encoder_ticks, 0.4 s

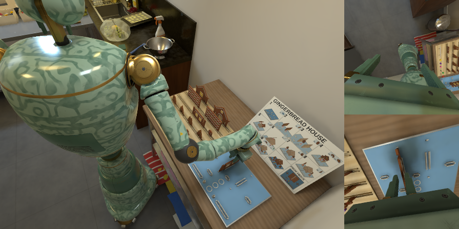R joints -47 25 68 82 84 -102 28, -60 -664 110, -1 0 -100, -86 -51 1, 18. L joints 136 50 -110 117 158 -112 99, 346 223 520, 0 0 -100, 0 -100 0, 110. Torso joints 533. Base. Camera -477 -337 942, 64 0 -77, 4 -100 3
1516,2332,2820,2985,3005,890,2368,18,3600,2623,792,3379,3850,770,3170,110,533,0,0,2048

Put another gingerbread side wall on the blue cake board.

1470,2345,2823,3133,3099,784,2413,0,3599,2623,793,3379,3849,771,3170,110,533,0,0,2048
